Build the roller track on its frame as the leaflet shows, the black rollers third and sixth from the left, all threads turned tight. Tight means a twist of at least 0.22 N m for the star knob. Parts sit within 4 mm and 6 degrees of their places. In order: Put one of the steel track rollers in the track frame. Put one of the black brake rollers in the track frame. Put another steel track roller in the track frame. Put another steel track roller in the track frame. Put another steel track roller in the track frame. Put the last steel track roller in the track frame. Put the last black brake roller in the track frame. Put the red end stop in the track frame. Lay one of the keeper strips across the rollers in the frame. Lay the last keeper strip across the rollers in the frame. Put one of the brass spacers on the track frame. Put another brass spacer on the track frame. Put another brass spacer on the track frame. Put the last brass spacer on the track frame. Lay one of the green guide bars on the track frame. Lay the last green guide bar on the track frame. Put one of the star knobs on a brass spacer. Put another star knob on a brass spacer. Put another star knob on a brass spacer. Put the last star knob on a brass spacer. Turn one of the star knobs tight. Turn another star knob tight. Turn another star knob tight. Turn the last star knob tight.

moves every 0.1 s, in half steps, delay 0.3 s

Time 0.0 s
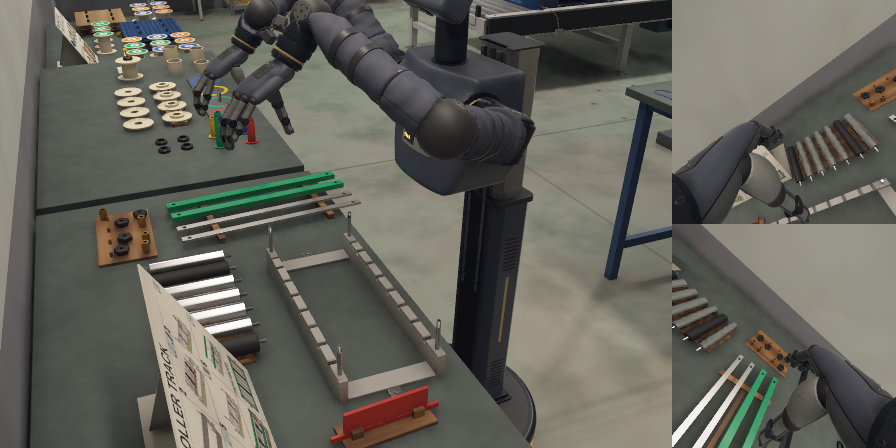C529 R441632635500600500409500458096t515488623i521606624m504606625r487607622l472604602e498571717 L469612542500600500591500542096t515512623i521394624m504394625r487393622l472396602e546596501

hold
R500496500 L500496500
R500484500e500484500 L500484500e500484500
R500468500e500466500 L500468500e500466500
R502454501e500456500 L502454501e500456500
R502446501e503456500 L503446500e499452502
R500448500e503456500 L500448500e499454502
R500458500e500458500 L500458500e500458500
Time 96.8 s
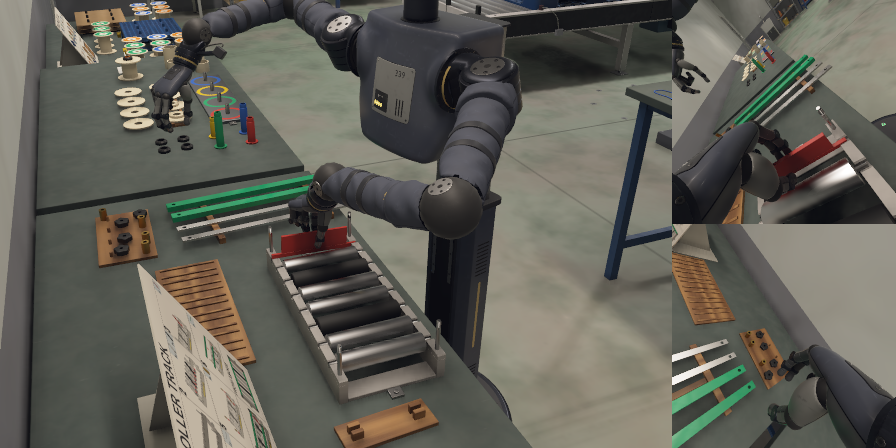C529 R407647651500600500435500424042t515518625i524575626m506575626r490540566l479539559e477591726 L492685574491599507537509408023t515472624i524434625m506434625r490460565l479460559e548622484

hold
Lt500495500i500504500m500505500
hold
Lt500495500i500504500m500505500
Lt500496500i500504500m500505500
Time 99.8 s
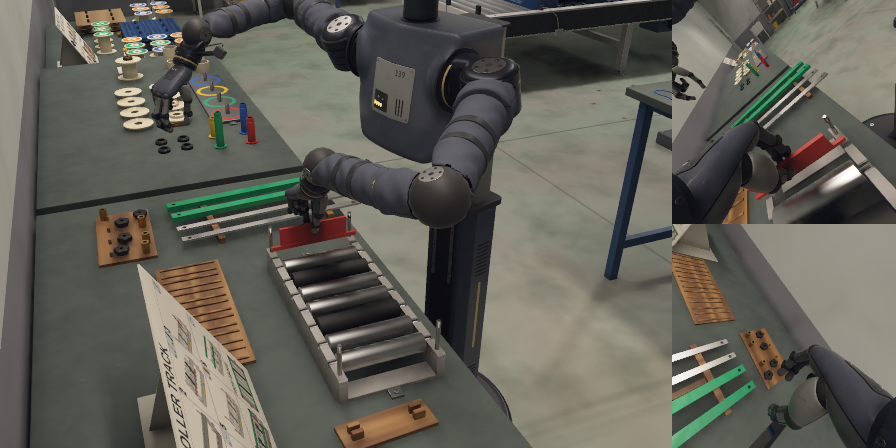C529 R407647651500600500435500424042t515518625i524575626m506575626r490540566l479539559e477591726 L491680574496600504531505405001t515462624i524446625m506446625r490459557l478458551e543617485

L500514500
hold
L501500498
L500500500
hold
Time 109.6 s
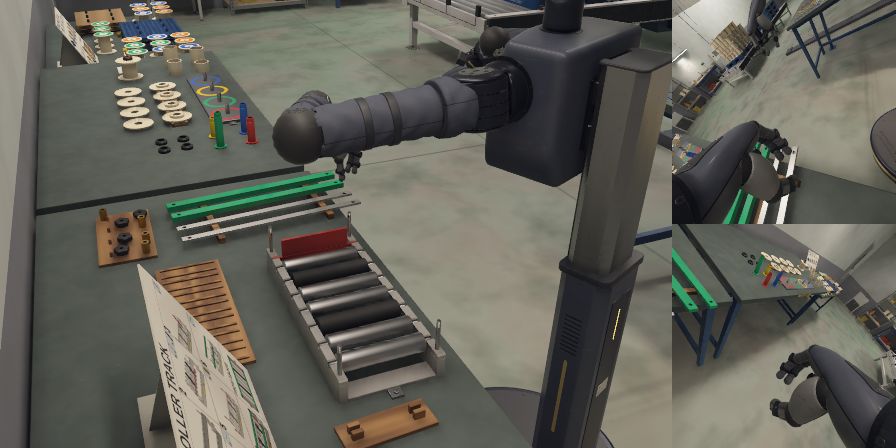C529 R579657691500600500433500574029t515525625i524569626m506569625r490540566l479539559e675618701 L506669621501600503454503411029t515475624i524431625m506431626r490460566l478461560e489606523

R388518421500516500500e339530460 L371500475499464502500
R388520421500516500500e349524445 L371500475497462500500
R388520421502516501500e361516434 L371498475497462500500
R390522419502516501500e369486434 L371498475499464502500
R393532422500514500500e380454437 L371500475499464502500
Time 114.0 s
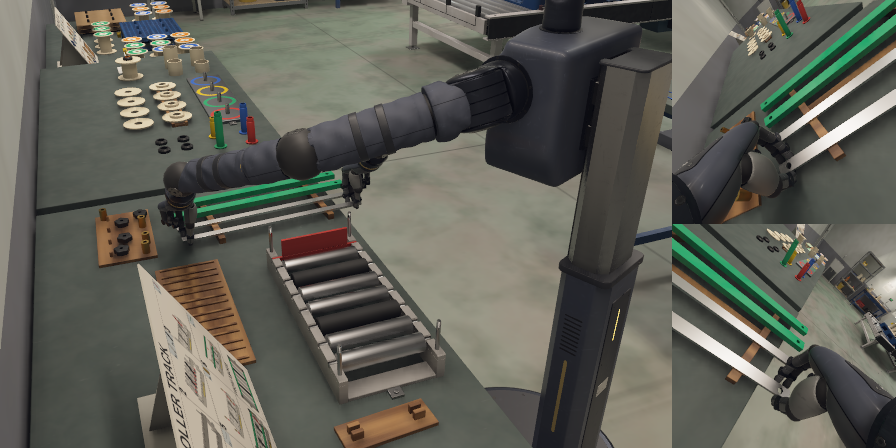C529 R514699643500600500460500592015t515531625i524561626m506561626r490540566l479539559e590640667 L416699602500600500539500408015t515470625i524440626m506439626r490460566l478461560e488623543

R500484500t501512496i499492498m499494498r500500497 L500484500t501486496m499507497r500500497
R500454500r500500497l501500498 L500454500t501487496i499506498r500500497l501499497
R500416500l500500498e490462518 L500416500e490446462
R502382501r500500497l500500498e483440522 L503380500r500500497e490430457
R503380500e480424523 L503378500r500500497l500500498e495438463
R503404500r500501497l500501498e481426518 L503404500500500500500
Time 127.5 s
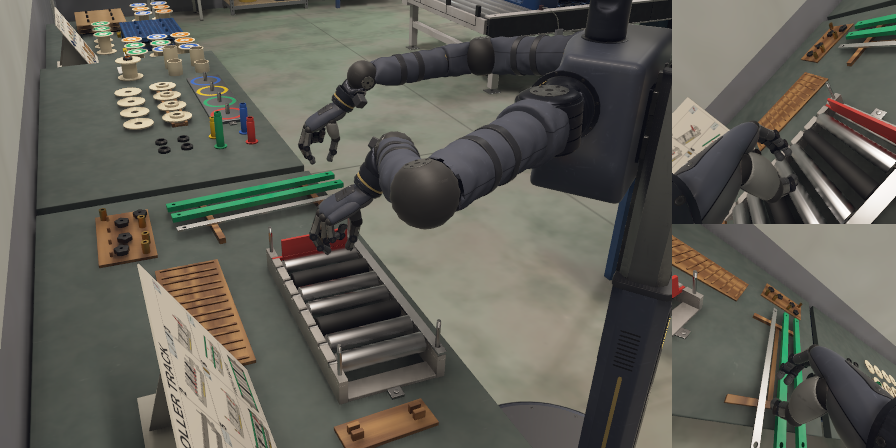C529 R493669649500600500400500493027t515526625i524568626m507568626r490540566l479539560e595615671 L500669543500600500600500507027t515474624i524432626m507432625r490459566l479461559e534603461

B545499456
B535500465
B524500475
B512501487
R502494491 L502498491
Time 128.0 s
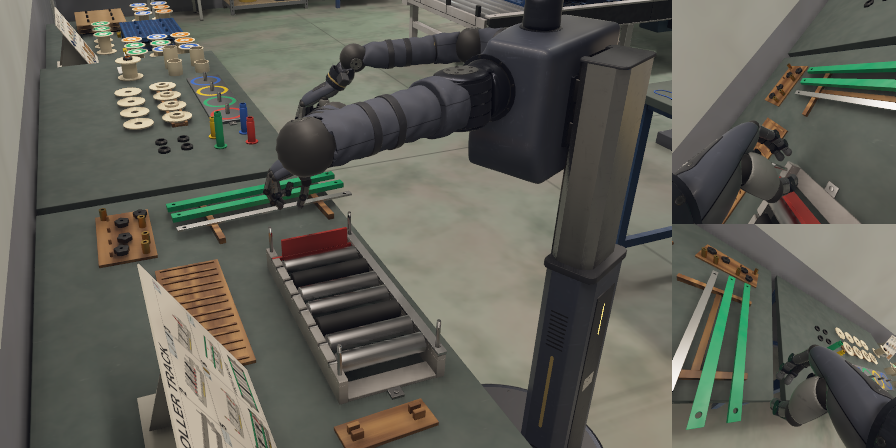C529 R490669693500600499401500512027t515526625i524568626m507568626r490540566l479539560e594615697 L477669588500600500599500488027t515474624i524432626m507432625r490459566l479461559e493603503

hold
L502498494
hold
hold
hold
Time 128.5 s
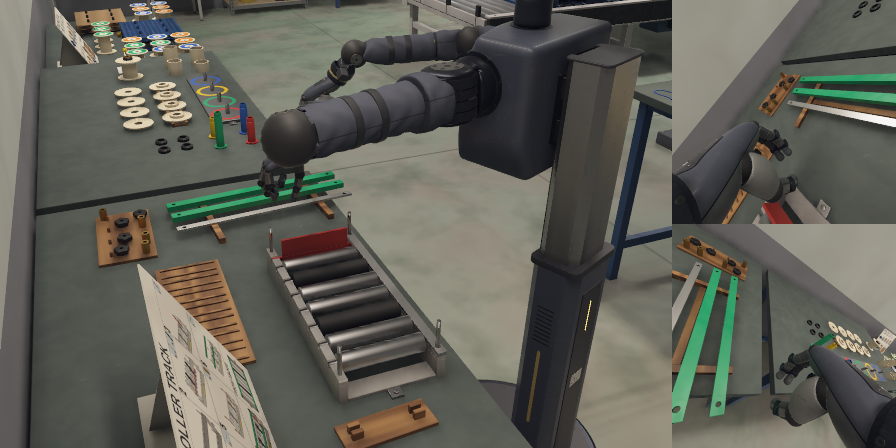C529 R491668699500600500401500515027t515526625i524568626m507568626r490540566l479539560e595615702 L475669594500600500599500485027t515474624i524432626m507432625r490459566l479461559e485603513

hold
hold
hold
R501500498500502500500 L496500502500502500500m500499500 B500500500
R507502480500514500500t500499500m500501500 L476500509500510500500t500501500i500499500
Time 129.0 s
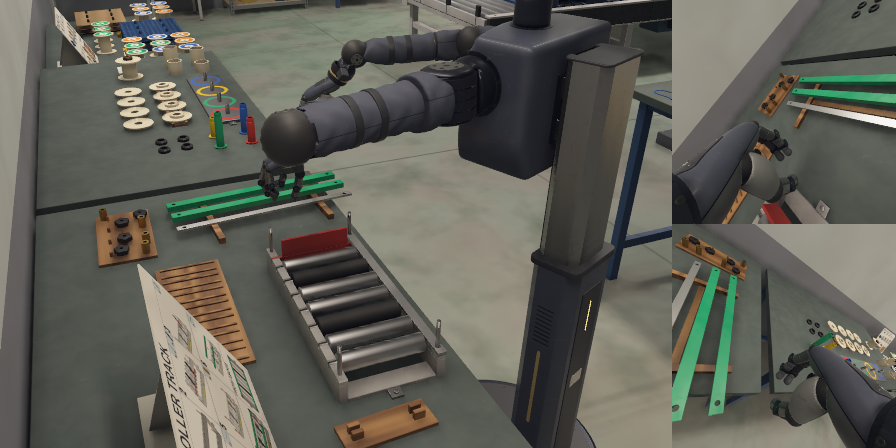C529 R491669700500600500401500515027t515526625i524568626m507568626r490540566l479539560e595615702 L475669595500600500599500485027t515474624i524432626m507432625r490459566l479461559e485603513

R518500455500530500500 L453500514500520500500
R529500424500548497500e501508498 L422500522500536500500
R536500404500564497500 L394500530500548500500
R538500393500574500500 L376500535500554500500
R538500393502574501500 L374500538502558501500
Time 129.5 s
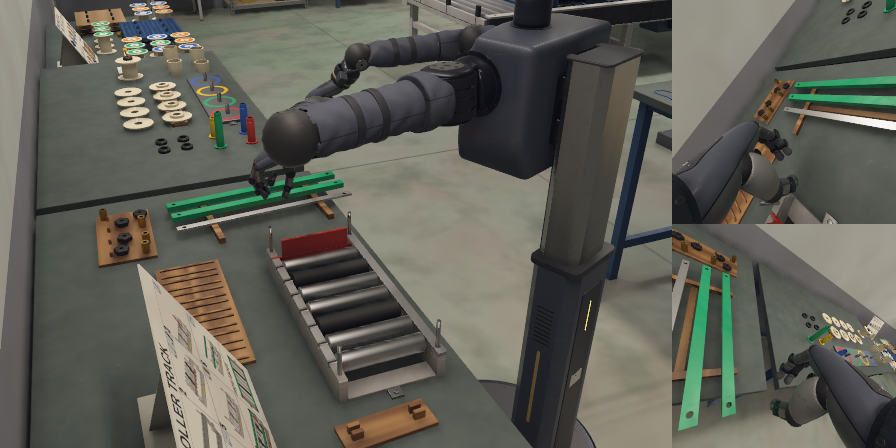C529 R494669693500600500405500530028t515525625i524568626m507569626r490540566l479539560e596615703 L468669597501600500596499474029t515475624i524432626m507431625r490459566l479461559e486603512

R536510401501568498500 L379498538502556501500
R535518411500560497500e441524443 L387498534502550501500
R528540432500546497500e455530448 L394504533503546500500
R517568456500530497500e476544458 L401514531503544503500
R510584474500518497500e489546467 L410528530503540503500
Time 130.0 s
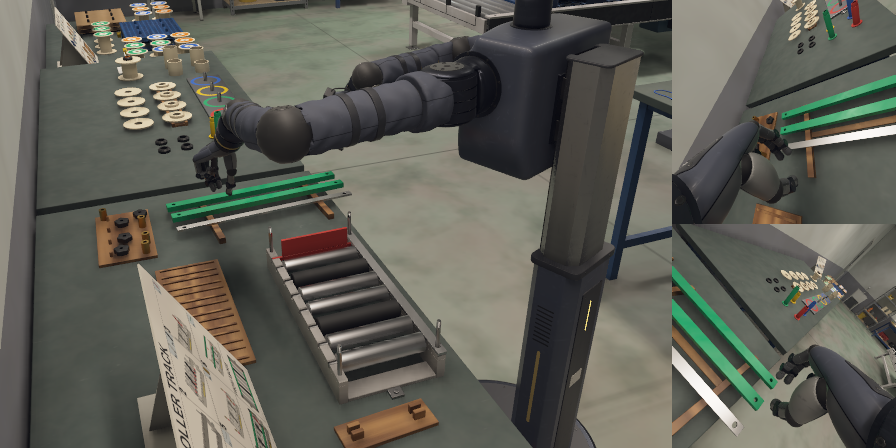C529 R504670666499600500442500581028t515525625i524568626m507569626r490540566l479539560e587620695 L436669606501600499572498430029t515475624i524431626m507431625r490459566l479461559e483603516

R505576488 L428560525502532501500
R503560497500502500500 L450590517502524501500
R501536498 L475588507
L493566502500504503500
L500534500
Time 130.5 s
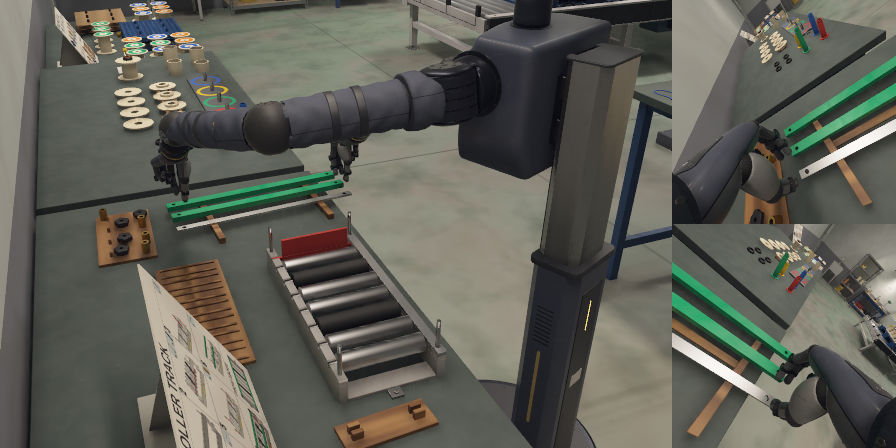C529 R508687657500600500460500592028t515525625i524568626m507569626r490540566l479539560e581630684 L412679614501600500543499410029t515475624i524431626m507431625r490459566l479461559e475607536

L503512500500500500500
hold
hold
hold
hold
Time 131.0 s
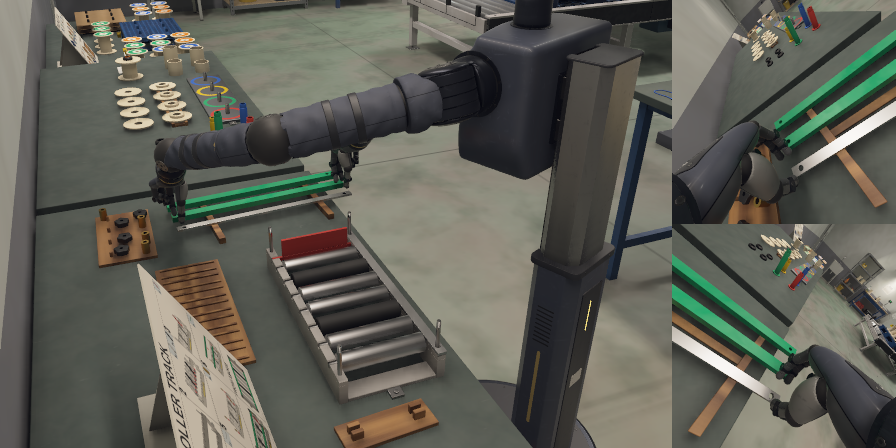C529 R508690657500600500460500592028t515525625i524568626m507569626r490540566l479539560e581633683 L410691614500600500540500408029t515475624i524431626m507431625r490459566l479461559e475616544

R507516498 L506514500e499500502
R511534496500502500500 L510532501500502500500e500508506
R508542497 L509538502
R503536500 L504536501
R500522500 L500524500
R500506500
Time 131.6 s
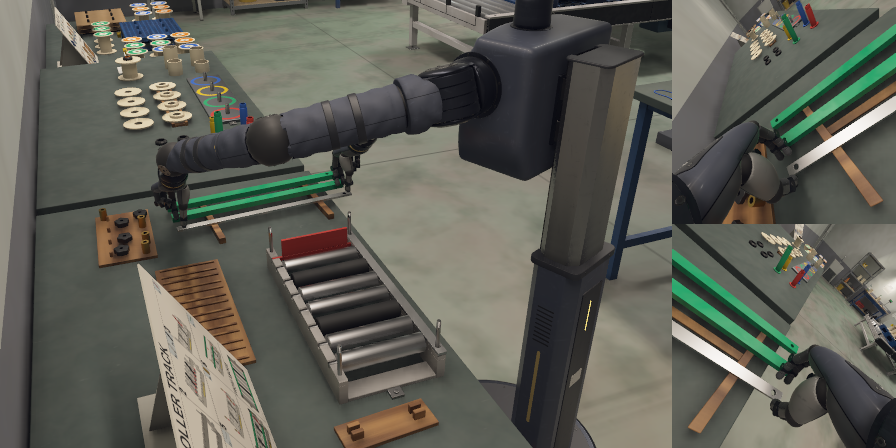C529 R509694656500600500461500592028t515525625i524568626m507569626r490540566l479539560e582635683 L411694614500600500539500408029t515475624i524431626m507431625r490459566l479461559e475617545

hold
hold
Rt500505500i500494500m500495500 Lt500495500i500505500m500505500
R500500500t500506500i500493500m500494500 Lt500494500i500506500
Ri500493500m500494500 Li500506500m500506500
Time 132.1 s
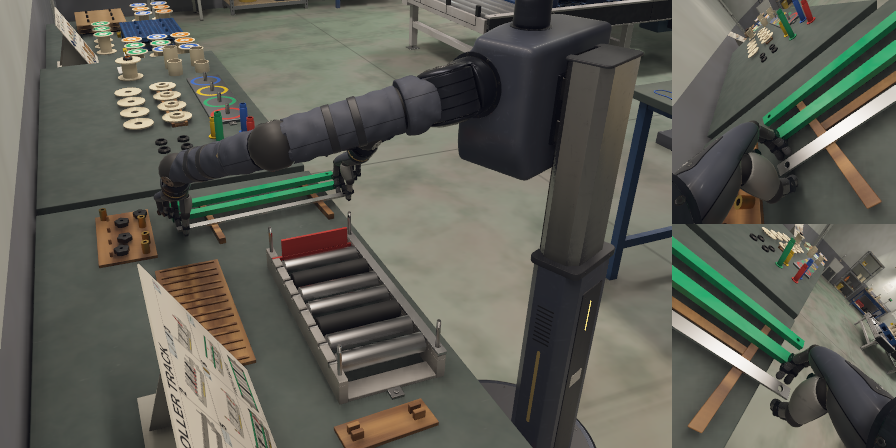C529 R509699656500600500461500592028t515525625i524568626m507569626r490540566l479539560e582638682 L411699614500600500539500408029t515475624i524431626m507431625r490459566l479461559e475620546

Rt500505500i499492500m500494500 Lt500495500i500506500m500506500
Rt500505500i499495500m500494500 Lt500496500i500506500m500506500
Rt501500500i499498499m500494500 Lt500500499m500503500
Rt501504499i499495498m500498499 Lt500495499i500502499m500502499r500500499
Rt501509497i499493498m499497498r500500499l500501499 Lt501490497i499503498m499503498r500500497l500500498
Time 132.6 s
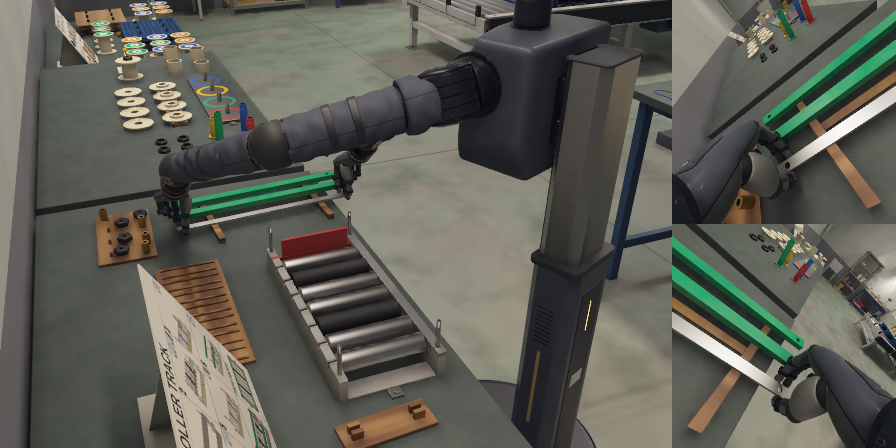C529 R509699656500600500461500592016t515530625i524561626m507562626r490540566l479539560e582638682 L411699614500600500539500408017t515470625i524438626m507438626r490459566l479461559e475620546

Rt501515496i499492498m499496497r500500497l501500497 Lt501486496i499504498m499504497
Rt501515496 Li499505498r500500497l501500497
R500496500r500500497l501501497 L500496500i499507498m500506498r500500497
R500476500t501513496i499492497r500500497l501500497 L500476500r500500497l501500498
R500450500m500495498 L500450500t501489497r500500497l500500498
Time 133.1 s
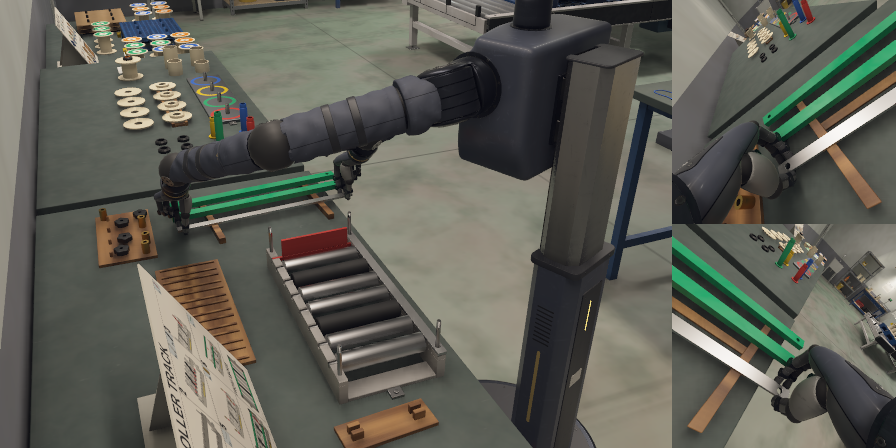C529 R509699656500600500461500592014t515530625i524559626m506560626r490540565l479539559e582638682 L411699614500600500539500408014t515468624i524440626m506439625r490459564l479461558e475620546

R502418501r500500497l500500498 L501416498
R503394500 L503390500r500500497l500500498
R502378501r500501497l500500498e488444516 L501376498e498440469
R500374500e480412520 L500374500t501488497r500499497l500499498e501444477
R500374500l500501498e479376521 L500374500e499452480
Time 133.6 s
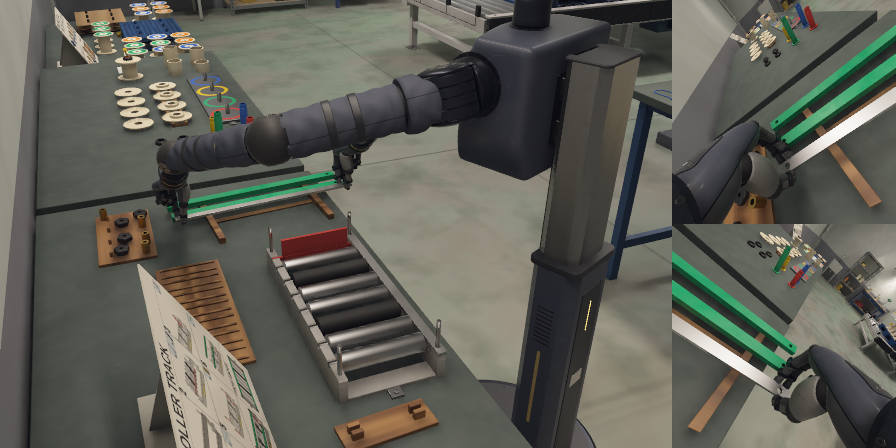C529 R509686656500600500461500592013t515531625i524559626m506560625r490540560l479539554e581631685 L411686614500600500539500408013t515468624i524440626m506440626r490460560l479461554e475612540

R500376500e483356517 L500376500e499456486
R500374500r499501499e493348508 L500374500r499499499l500499499e501472496
R503374500e504346495 L502374501e502462501
R503378500e512358486 L503378500e502454507
R502384501r500501499l500501499e516386482 L502384501e501458511
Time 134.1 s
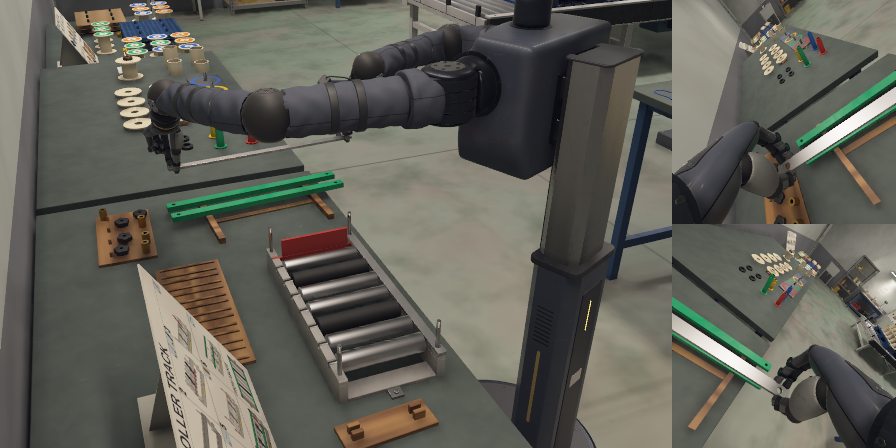C529 R509655656499600500461500592013t515531625i524559626m506560625r490541558l479540552e578607689 L411655614500600500539500408013t515468624i524440626m506440626r490459557l479460552e475601536

R502410501e516416482 L502412501
R500440500e512448486 L500440500
R499470502 L499470502
hold
hold
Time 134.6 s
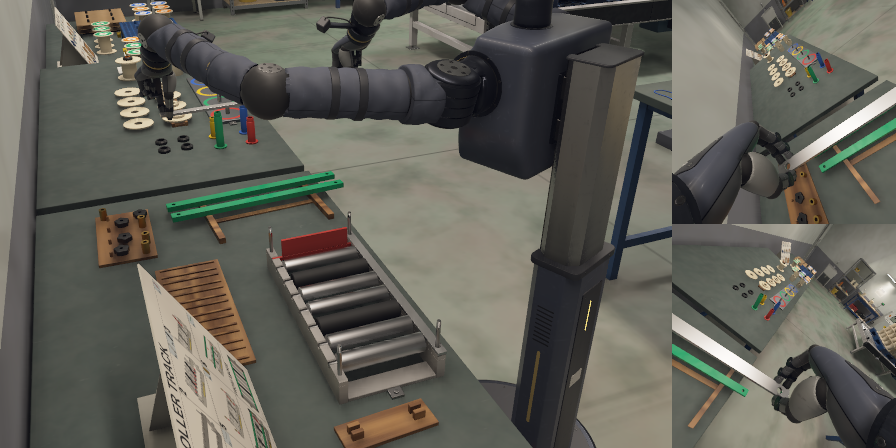C529 R509625656500600500461500592013t515531625i524559626m506560625r490542556l478541551e581573686 L412625614500600500539500408013t515468624i524440626m506440626r490458556l478459551e475591538

hold
R500524500 L501524498
R500552500 L503552500
R500582500 L499582502
R500600503 L497600503
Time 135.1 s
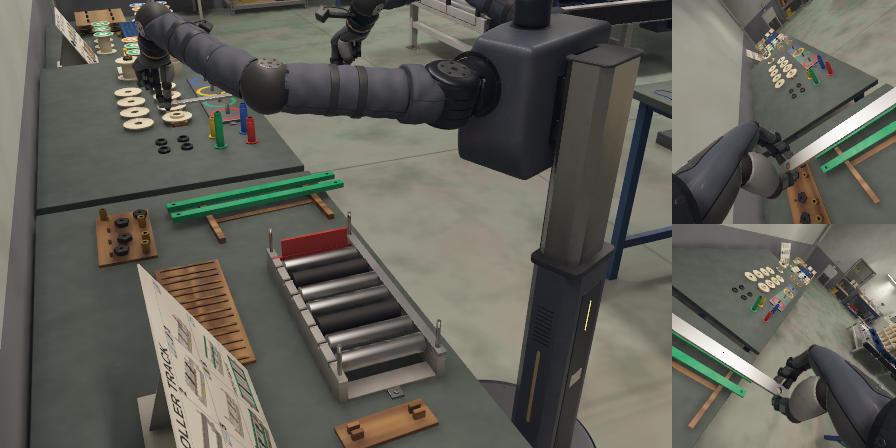C529 R509621656500600500461500592013t515531625i524559626m506560625r490542556l478542551e581571685 L411621614500600500539500408013t515468624i524440626m506440626r490458556l478459551e475590539

R500608503e488552508 L500608503e502530491
R500608503 L502606501e500530494
R502606501e489576506 L503606500e502534501
R502606501e495604512 L502608501e499534507
R500608503 L500608503
